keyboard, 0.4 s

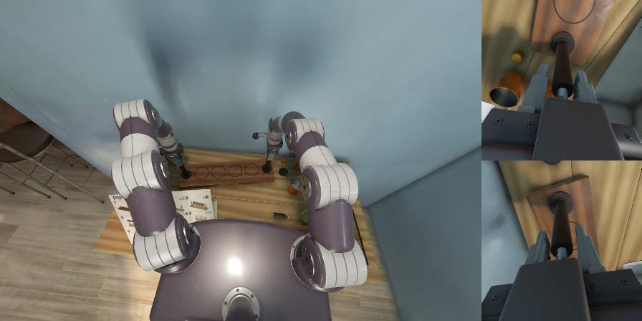R 156 769 532, 0 100 0, -1 0 -100, 38. L -320 768 493, 0 100 0, 21 0 -98, 38. Base. Camera 957, 0 84 54, 100 0 0

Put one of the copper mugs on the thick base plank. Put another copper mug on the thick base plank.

R> r30 L> a1 r53
